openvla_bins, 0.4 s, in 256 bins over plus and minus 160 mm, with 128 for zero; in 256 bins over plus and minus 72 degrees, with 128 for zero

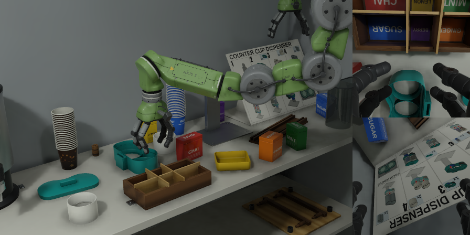R 462 -347 1995, 4 94 35, -99 8 -11, 126, tips 18 -74 147, 18 74 147, -18 74 147, -18 -74 147. L -70 83 1496, 1 91 41, -82 24 -52, 56, tips 19 36 146, 18 -35 147, -18 -35 146, -18 36 146. Base. Camera 718, -4 -94 -35

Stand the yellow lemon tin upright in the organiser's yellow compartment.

128 128 128 128 128 128 255 128 128 128 128 128 128 128 128 128 128 128 128 117 97 211 136 125 133 152 128 130 128 128 126 128 128 126 128 128 130 128 128 128 128
